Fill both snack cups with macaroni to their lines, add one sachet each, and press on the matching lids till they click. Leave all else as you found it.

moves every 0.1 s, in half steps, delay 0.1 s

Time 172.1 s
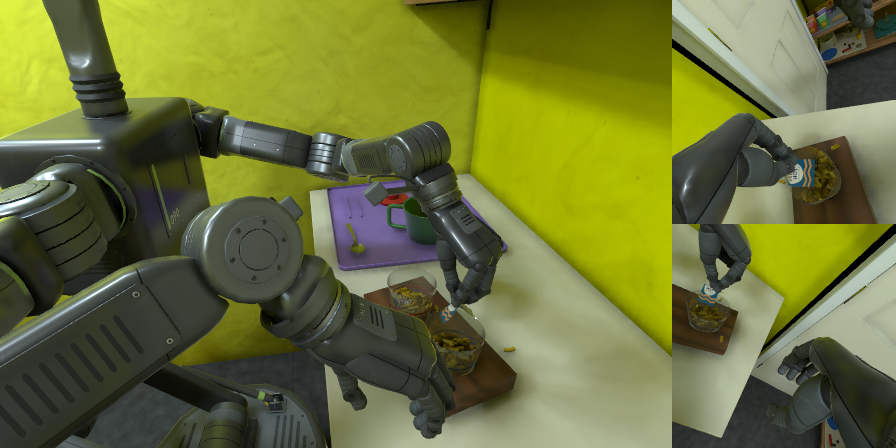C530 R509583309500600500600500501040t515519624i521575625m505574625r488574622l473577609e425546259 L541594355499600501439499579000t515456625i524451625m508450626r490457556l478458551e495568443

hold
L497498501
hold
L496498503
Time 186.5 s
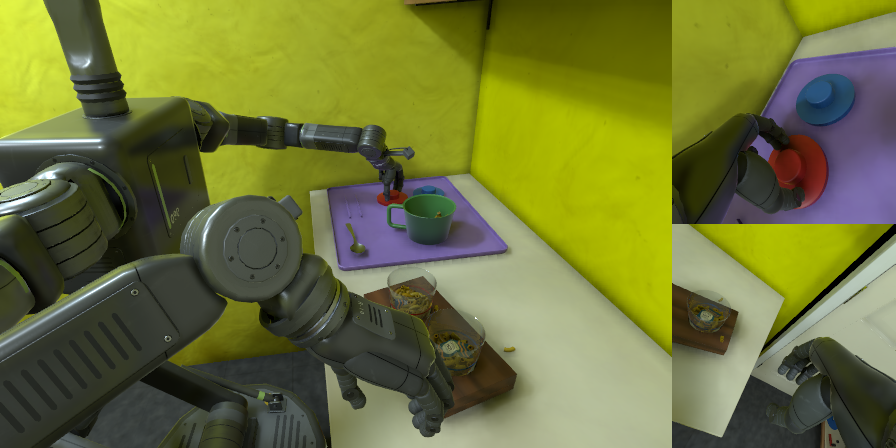C530 R509583309500600500600500501040t515519624i521575625m505574625r488574622l473577609e424546259 L539628518500600500447500415058t515490624i524416625m507417626r490460566l479461559e451574521

Lt500495500i500505500m500506500
Lt500496500i500505500m500506500
Lt500496500i500505500m500506500
Lt500496500i500505500m500506500
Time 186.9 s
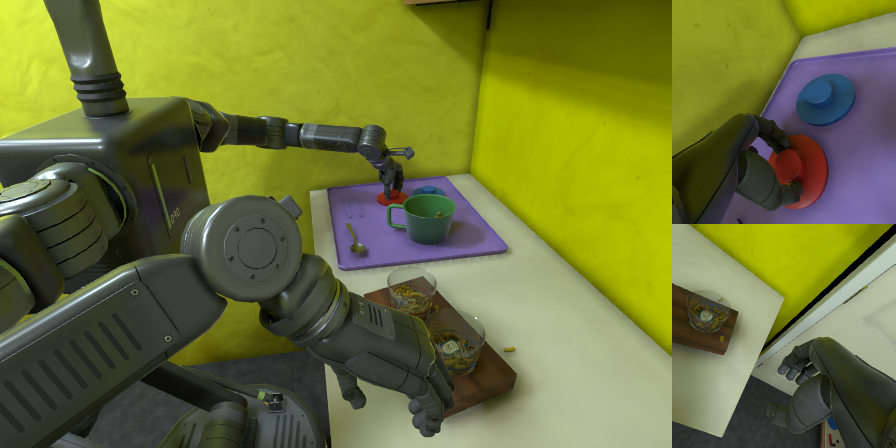C530 R509583309500600500600500501040t515519624i521575625m505574625r488574622l473577609e424546259 L539627518500600500447500415045t515483624i524423625m507424626r490460566l479461559e451574521

Lt500496500i500505500m500506500
Lt500501500i500505500m500501499
Li500505500
Lt500497500i500501500m500503499
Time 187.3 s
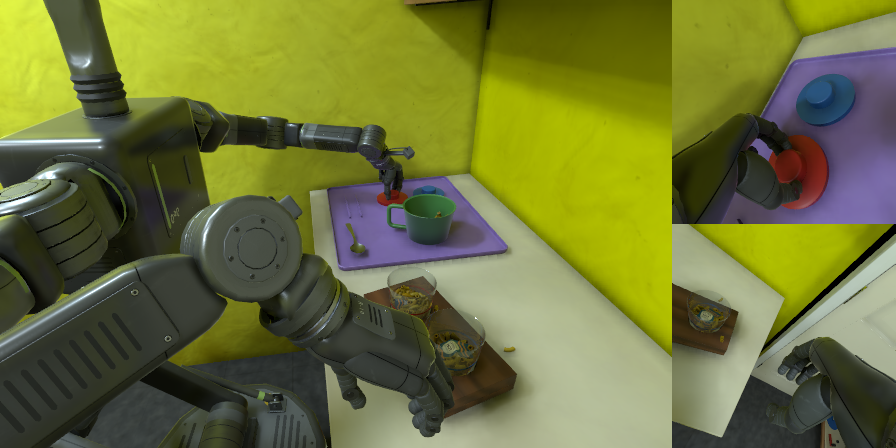C530 R509583309500600500600500501040t515519624i521575625m505574625r488574622l473577609e424546259 L539627518500600500447500415040t515484624i524429626m507428625r490460566l479461559e451574521

Lt500491499i500501499m499505499r500500498l500500499
Lt500492499r500500497l501500497
hold
Li500502500r500500497
